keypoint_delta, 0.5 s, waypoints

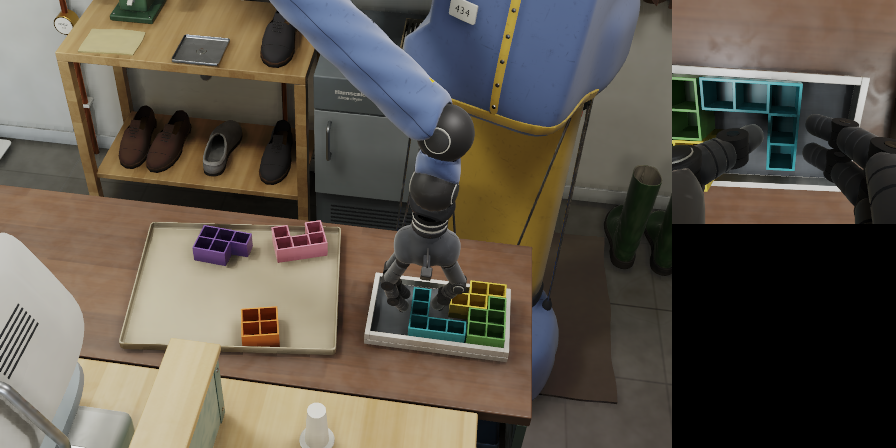R 160 1189 1076, -1 100 0, -99 -1 16, 38, tips 0 -31 177, 15 30 178, -15 30 178. Base. Camera 1266, 0 68 73, 100 -1 0

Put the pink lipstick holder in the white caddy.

R492488523531497465470500470t500483500i500517500m500517500 B500501500
